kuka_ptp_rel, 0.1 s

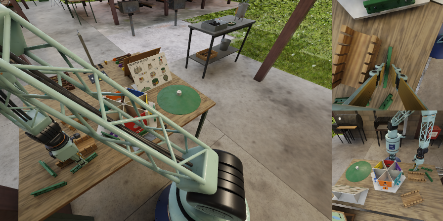R joints -35 51 115 2 14 113, 596 398 44, 0 1 -100, -98 -17 0, 23. Torso joints 160. Base. Camera 43 162 848, 53 -40 -74, -61 -80 0

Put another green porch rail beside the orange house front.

GRIP(0.4)
